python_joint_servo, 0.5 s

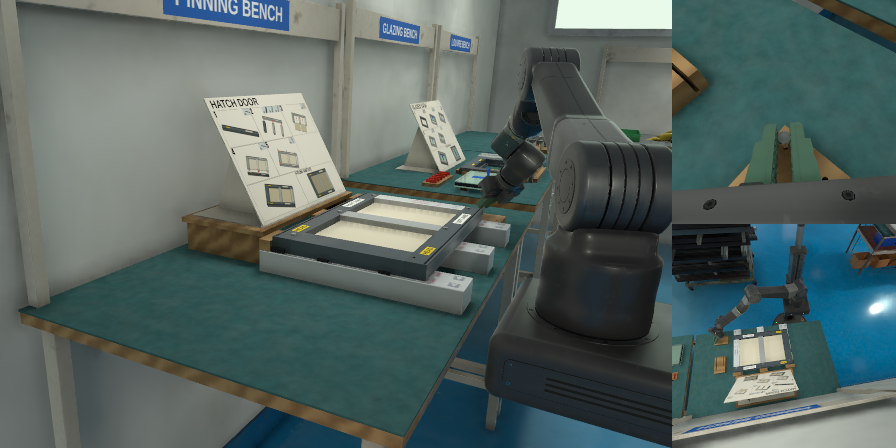R joints 69 78 33 38 30 128, 388 -801 834, 53 -50 -68, -69 -73 1, 10. Torso joints 483. Base. Camera 56 779 1202, 44 -86 -28, -88 -47 4
arm.servo_j([1.202, 1.363, 0.572, 0.659, 0.531, 2.232])
arm.gripper.move(0.010)
torso.move(0.483)
base.move(0.000, 0.000, 0.000)

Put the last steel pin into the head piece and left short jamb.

arm.servo_j([1.200, 1.180, 0.760, 0.722, 0.567, 2.131])
arm.gripper.move(0.000)
